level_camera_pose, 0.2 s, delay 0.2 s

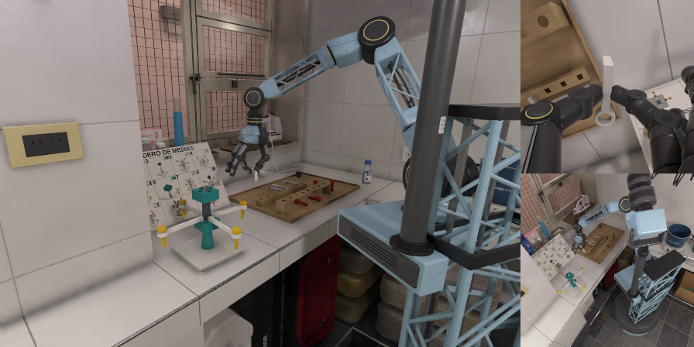R -28 313 1179, -4 100 -5, -93 -6 -37, 5, tips 0 -16 175, 30 94 177, 0 12 177, -30 95 177. Base. Camera 503, 0 27 96, 100 -1 0
R493578545496600495407494463005t500500500i500500500m500500500r500500500 B500500500

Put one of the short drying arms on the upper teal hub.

R484567519495600498400495503000t500515494m500477488
